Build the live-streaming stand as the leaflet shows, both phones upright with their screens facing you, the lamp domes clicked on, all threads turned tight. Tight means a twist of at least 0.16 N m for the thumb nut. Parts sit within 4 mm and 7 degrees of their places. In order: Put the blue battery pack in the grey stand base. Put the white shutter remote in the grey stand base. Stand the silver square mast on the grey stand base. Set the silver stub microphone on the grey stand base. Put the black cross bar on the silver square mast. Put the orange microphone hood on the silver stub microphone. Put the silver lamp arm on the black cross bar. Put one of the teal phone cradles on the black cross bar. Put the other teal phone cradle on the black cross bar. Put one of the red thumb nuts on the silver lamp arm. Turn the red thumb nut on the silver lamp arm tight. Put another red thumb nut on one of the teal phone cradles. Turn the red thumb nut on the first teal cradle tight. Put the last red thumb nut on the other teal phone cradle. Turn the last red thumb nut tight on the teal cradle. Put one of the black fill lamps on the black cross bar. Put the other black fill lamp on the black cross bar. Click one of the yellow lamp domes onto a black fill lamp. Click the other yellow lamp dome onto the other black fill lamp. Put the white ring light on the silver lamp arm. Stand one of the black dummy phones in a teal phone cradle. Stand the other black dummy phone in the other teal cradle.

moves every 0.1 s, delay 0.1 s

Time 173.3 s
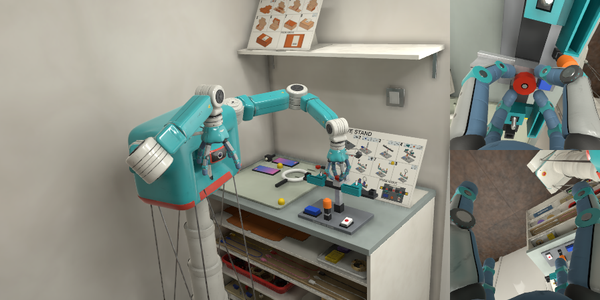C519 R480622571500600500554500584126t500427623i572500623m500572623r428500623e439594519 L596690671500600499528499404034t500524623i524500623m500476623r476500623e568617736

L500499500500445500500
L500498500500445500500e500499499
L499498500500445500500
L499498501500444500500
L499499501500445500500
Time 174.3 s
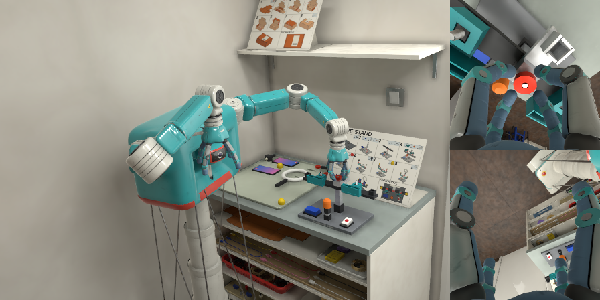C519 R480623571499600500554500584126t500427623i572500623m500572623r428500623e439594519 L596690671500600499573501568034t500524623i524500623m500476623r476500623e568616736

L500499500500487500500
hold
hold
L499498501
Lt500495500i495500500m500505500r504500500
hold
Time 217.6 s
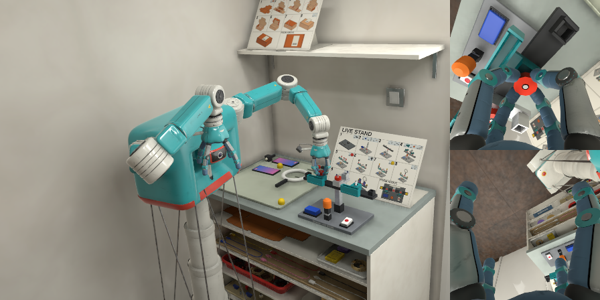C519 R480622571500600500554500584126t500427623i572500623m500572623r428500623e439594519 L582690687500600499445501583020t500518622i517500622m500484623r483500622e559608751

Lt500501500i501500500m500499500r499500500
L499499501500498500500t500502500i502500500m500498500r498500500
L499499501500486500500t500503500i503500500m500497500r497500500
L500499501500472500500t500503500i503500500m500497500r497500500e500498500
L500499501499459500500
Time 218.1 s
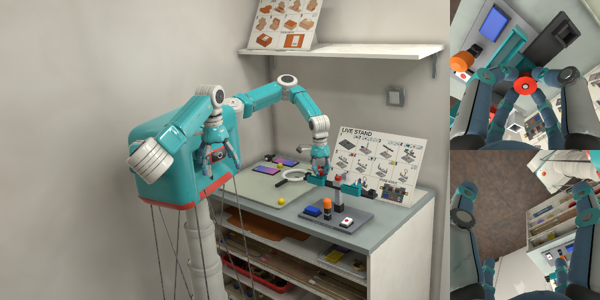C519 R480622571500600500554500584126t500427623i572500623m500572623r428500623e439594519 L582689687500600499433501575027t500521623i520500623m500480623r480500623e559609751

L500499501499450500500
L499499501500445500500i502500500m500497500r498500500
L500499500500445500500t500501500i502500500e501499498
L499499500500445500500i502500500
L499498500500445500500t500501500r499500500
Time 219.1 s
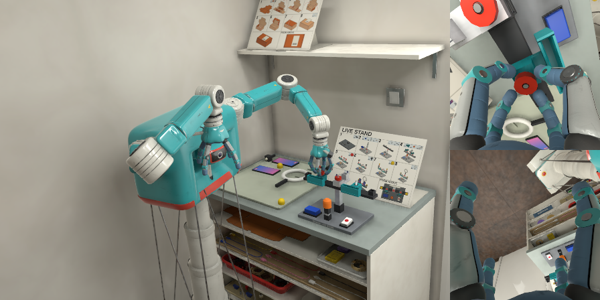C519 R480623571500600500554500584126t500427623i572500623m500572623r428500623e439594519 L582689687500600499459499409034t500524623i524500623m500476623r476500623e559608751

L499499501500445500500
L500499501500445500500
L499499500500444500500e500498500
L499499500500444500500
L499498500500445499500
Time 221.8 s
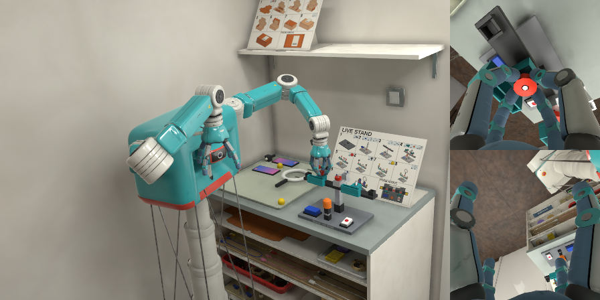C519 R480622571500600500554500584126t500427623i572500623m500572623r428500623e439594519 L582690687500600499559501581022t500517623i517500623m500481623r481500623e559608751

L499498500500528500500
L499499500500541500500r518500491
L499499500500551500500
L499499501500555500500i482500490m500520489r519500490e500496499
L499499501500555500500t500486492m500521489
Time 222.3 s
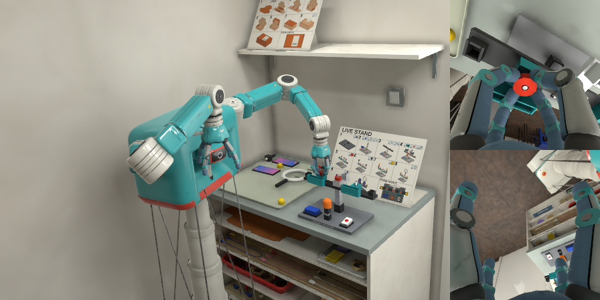C519 R480622571500600500554500584126t500427623i572500623m500572623r428500623e439594519 L582690687500600499594501535022t500517623i517500623m500482623r482500623e559609751

L500498500499555500500i481500490
L499498500500556500500
L499498501500556499500t500485492r520500489
L499499500500556500500
L499499500500555500500
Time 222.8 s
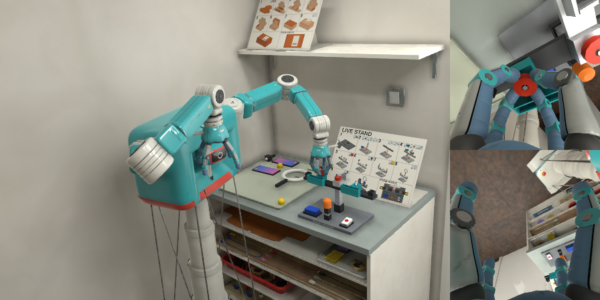C519 R480622571500600500554500584126t500427623i572500623m500572623r428500623e439594519 L582690687500600499578500437021t500517623i517500622m500482623r482500622e559608751

L499498500500555500500
L499498501500556500500e500496499
L500498501500556500500
L500498500500556500500
L499499500500556500500
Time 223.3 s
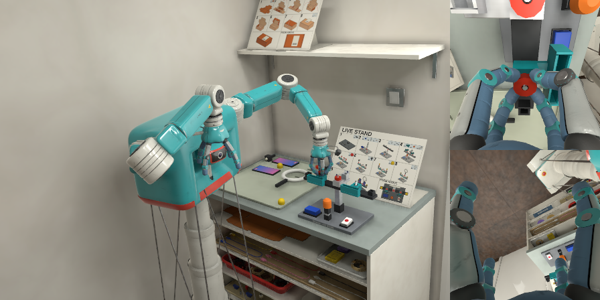C519 R480622571500600500554500584126t500427623i572500623m500572623r428500623e439594519 L582690687500600499485499401021t500517623i517500622m500482623r482500622e559608751

L499499501500555500500
L499499501500555500500
L499498500500556500500
L499498500500556500500e500498500
L499498501500555500500
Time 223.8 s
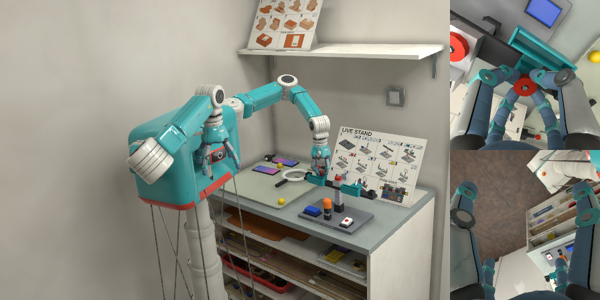C519 R480622571500600500554500584126t500427623i572500623m500572623r428500623e439594519 L582690687500600499407500463021t500517623i517500622m500482623r482500622e559609751

L499498501500555500500
L499499501500556500500
L499499500500554500500
L499498500500546500500
L499498500500536500500e500496499
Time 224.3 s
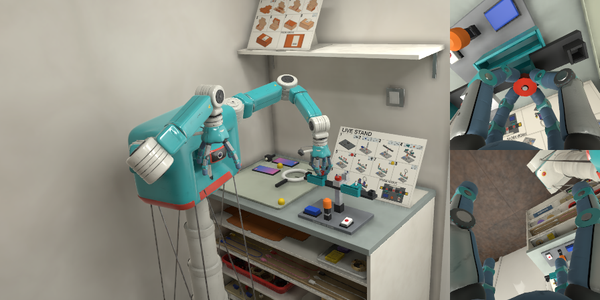C519 R480622571499600500554500584126t500427623i572500623m500572623r428500623e439594519 L582690687500600499420501561021t500517623i517500622m500482623r482500622e559609751

L499499501500520500500
L500498501500507500500
hold
hold
L499499500
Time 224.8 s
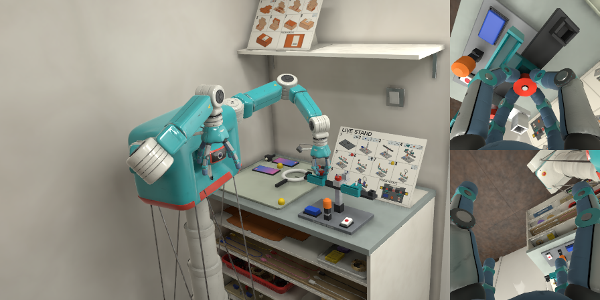C519 R480622571500600500554500584126t500427623i572500623m500572623r428500623e439594519 L582690687500600499445501584021t500517623i517500622m500482623r482500622e559608751

Lt500489495i485500493m500517492r515500493
L499498500t500496499i495500498m500506498r505500498
Lt500501500i501500500m500499500r499500500
Lt500502500i502500500m500498500r498500500
L499499501500498500500t500503500i503500500m500497500r497500500
L499499501500486500500t500504499i504500499m500496499r496500499
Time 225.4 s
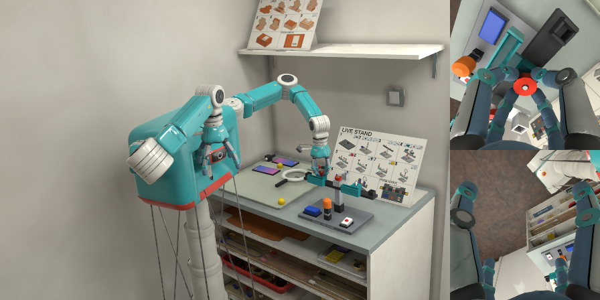C519 R480622571500600500554500584126t500427623i572500623m500572623r428500623e439594519 L582690687500600499445501583026t500519623i519500623m500480623r480500623e559608751

L500499501500472500500i503500500r497500500
L500499500500458500500t500503500i503500500
L499499500500448500500m500499500
L499499501500445500500
L500498501500444500500
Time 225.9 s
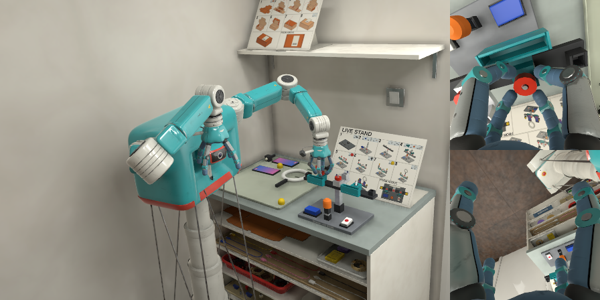C519 R480622571500600500554500584126t500427623i572500623m500572623r428500623e439594519 L582690687500600499404500529034t500524623i523500623m500476623r477500623e559608751

L500498500500443500500r499500500e501498498
L499499500500443500500
L499499500500444499500
L499499501500444500500
L500498501500444500500
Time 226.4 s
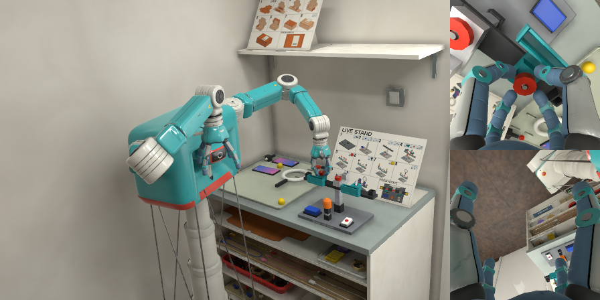C519 R480623571500600500554500584126t500427623i572500623m500572623r428500623e439594519 L582690687500600499427500431034t500524623i524500623m500476623r476500623e559608751

L500499500500443500500
L499499500500444500500e500499500
L499499501500443500500
L499498500500443499500
L499499500500444500500
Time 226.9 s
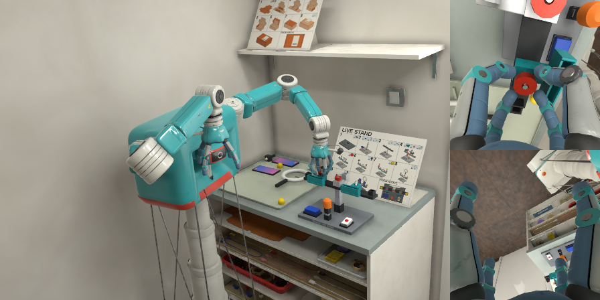C519 R480622571500600500554500584126t500427623i572500623m500572623r428500623e439594519 L582690687500600499525499403034t500524623i524500623m500476623r476500623e559608751

L500499500500444500500e500497500
L500499501500444500500
L499498500500444500500
L499499501500443500500
L499499501500443500500
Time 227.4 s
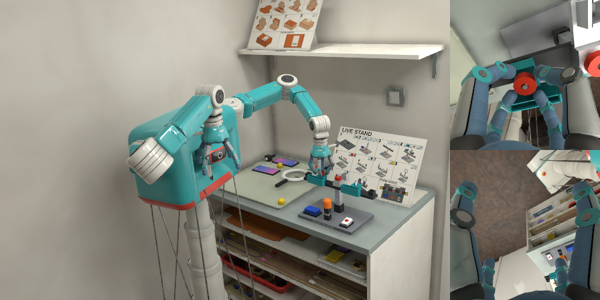C519 R480622571500600500554500584126t500427623i572500623m500572623r428500623e439594519 L582690687500600499596500474034t500524623i524500623m500476623r476500623e559608751

L500498500500444500500
L500498500500444500500e500498500
L499499500500443500500
L499499500500443500500
L499499501500446500500
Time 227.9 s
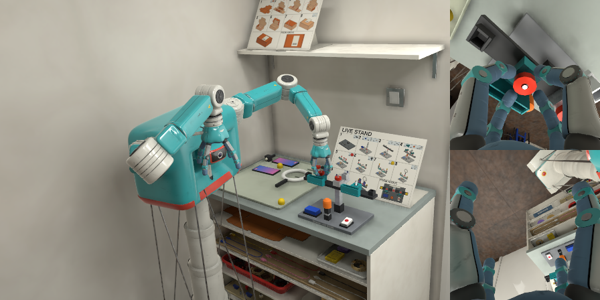C519 R480622571500600500554500584126t500427623i572500623m500572623r428500623e439594519 L582690687500600499570501571034t500524623i524500623m500476623r476500623e559608751

L500499501500453500500
L500499500500464500500e500497500
L499499500500480500500
L499498500500493500500
hold
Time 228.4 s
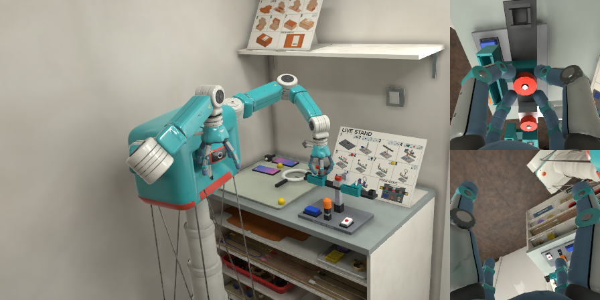C519 R480623571500600500554500584126t500427623i572500623m500572623r428500623e439594519 L582690687500600499513501599034t500524623i524500623m500476623r476500623e559608751

hold
Lt500496500i497500500m500503500r503500500
Lt500495500i496500500m500504500r504500500
Lt500495500r504500500
Lt500495500i496500500m500504500r504500500
Lt500495500i496500500m500504500r504500500
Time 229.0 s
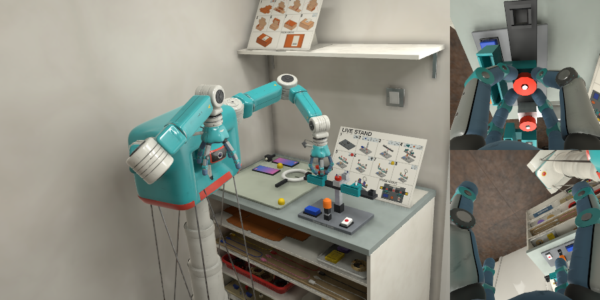C519 R480622571500600500554500584126t500427623i572500623m500572623r428500623e439594519 L582690687500600499513501599026t500519623i520500623m500480623r479500623e559608751

Lt500500499i496500500m500504500r504500500
Lt500501499i501500500m500499500r505500500
Lt500494498i495500498m500505498r505500498
Lt500488496i487500494m500513494r512500494
Lt500487494i484500492m500516492r514500492
L499499500500502500500t500488495
L499499500500514500500m500515493
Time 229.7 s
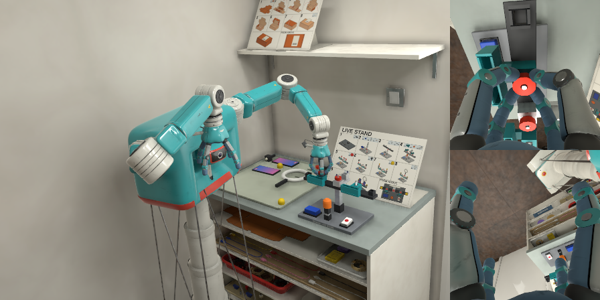C519 R480622571500600500554500584126t500427623i572500623m500572623r428500623e439594519 L582690687500600499512501599021t500516623i518500623m500482623r483500623e559608751

L499499500500528500500t500489495
L499499501500541500500
L500498501500550500500
L500498501500555500500
L499499500500556500500
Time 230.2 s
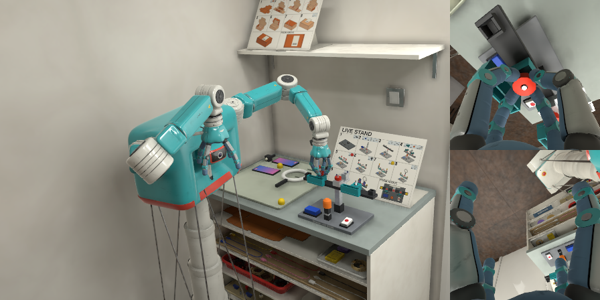C519 R480622571500600500554500584126t500427623i572500623m500572623r428500623e439594519 L582690688500600499565501576021t500516623i518500623m500482623r483500622e559608751

L499499500500555500500e500497500
L499499501500555500500
L499498501500556500500
L499498501500556500500
L499499501500555500500
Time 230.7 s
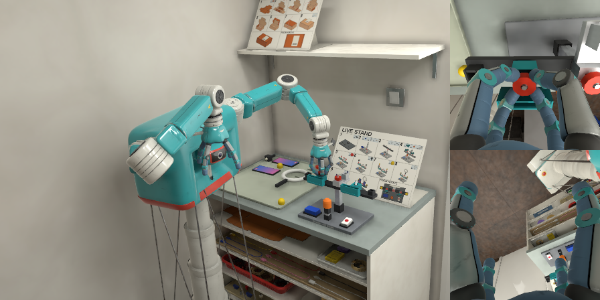C519 R480622571500600500554500584126t500427623i572500623m500572623r428500623e439594519 L582690687500600499598500482021t500516623i518500623m500482623r483500622e559608751

L499499501500555500500
L499498501500556500500e500496499
L500498501500556500500
L500498501500555500500
L499499501500556500500
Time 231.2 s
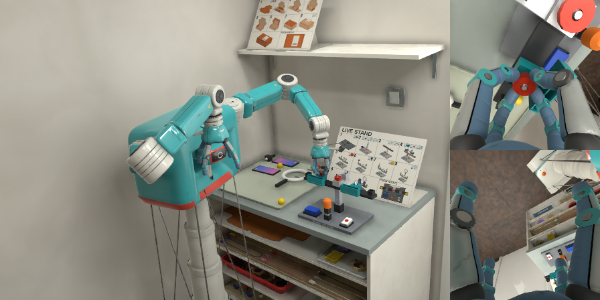C519 R480622571500600500554500584126t500427623i572500623m500572623r428500623e439594519 L582690688500600499535499406021t500516623i518500623m500482623r483500622e559608751

L499499501500555500500
L499498500500556500500t500488494i485500492m501516492r514500493
L500498500500556500500i484500492m501516492
L500499500500556500500m501517492r515500493
L499499500500555500500m501517492e500498500
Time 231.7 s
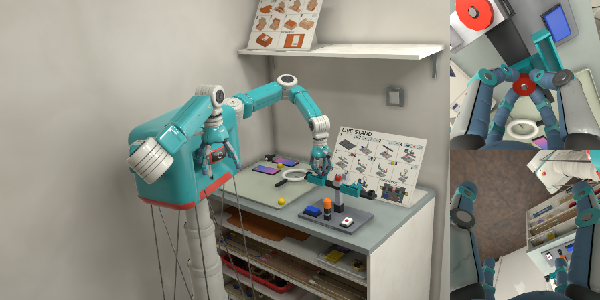C519 R480622571499600500554500584126t500427623i572500623m500572623r428500623e439594519 L582690687500600499437499423021t500516623i518500622m500482623r483500622e559609751

L499499500500556500500t500487493i483500491m501517491r516500492
L499498500500555500500m501518491
L499499500500554500500t500486492i482500490m501519490r517500490
L499499500500547500500t500485492i480500489m501521489r519500489
L499499499500537499500m501521489
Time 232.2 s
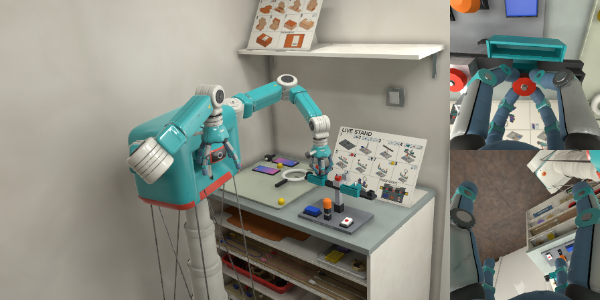C519 R480622571499600500554500584126t500427623i572500623m500572623r428500623e439594519 L582690688500600499401500514021t500516623i518500622m500481623r483500623e559608751

L500499499500522499500i482500491m501523488r520500489e501498498
Lt500488494i485500492m501524488
hold
Lt500489494i484499492m501525487r521499489
L500499499500502500500t500486492i481499489m500529483r526499485
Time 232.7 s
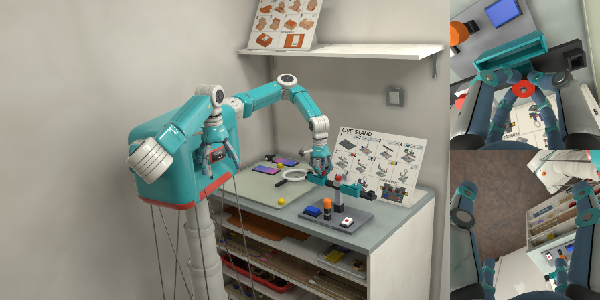C519 R480622571500600500554500584126t500427623i572500623m500572623r428500623e439594519 L582690688500600499411501546021t500514622i515500622m500479623r481500623e559608751

L501499499500506500500t500482489i476499484m500534477r530499480
L501499499499510500500i475498483r531499479
L500499499499513500500i474498483r531498479
L500499499500513500500t500481488i475498483r531498479
L500499499500508500500i475498484r531498480
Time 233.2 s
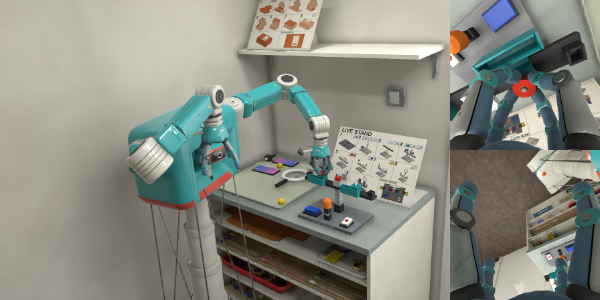C519 R480622571500600500554500584126t500427623i572500623m500572623r428500623e439594519 L582690688500600499419501559019t500514622i515500621m500481623r482500622e559608751

Li475498484r530498480
Li475498484r530498480
Li475498484r530498480
Lt500485492i480498489m500525485r524498486
L500498499t500495497i493499497m500509496r509499496
L500497499t500501500i501500500m500499500r499500500
Lt500502500i502500500m500498500r498500500
L499497500t500502500i503500500m500497500r497500500
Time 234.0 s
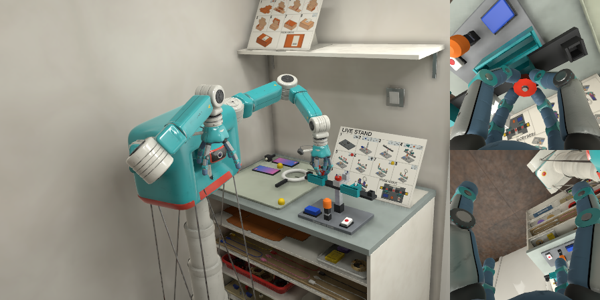C519 R480622571500600500554500584126t500427623i572500623m500572623r428500623e439594519 L583690688500600499421501562023t500517623i517500622m500480623r480500623e559608751

L499494500t500503500i504500500m500496500r497500500
L500491500t500506499i505500500m500496500r496500500
L500489501t500505500i505500501m500498500r498500500
L499488501
hold
